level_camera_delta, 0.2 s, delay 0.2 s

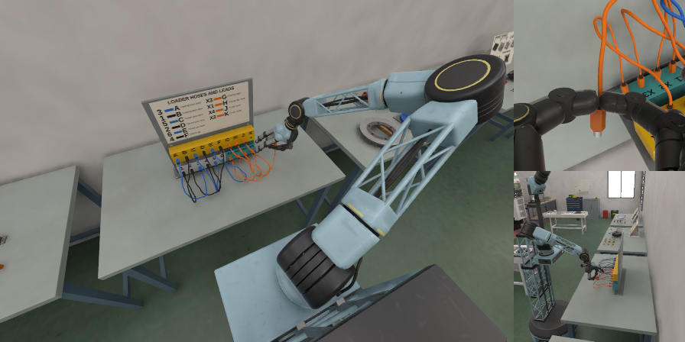R 96 727 730, -31 94 13, -95 -31 -7, 0, tips 0 -12 157, 30 97 175, 0 9 160, -30 97 175. Base. Camera 914, 0 78 62, 100 0 0

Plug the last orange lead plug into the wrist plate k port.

R419514533484455508500t500506497i500512493m500489495r500513494 B500500500
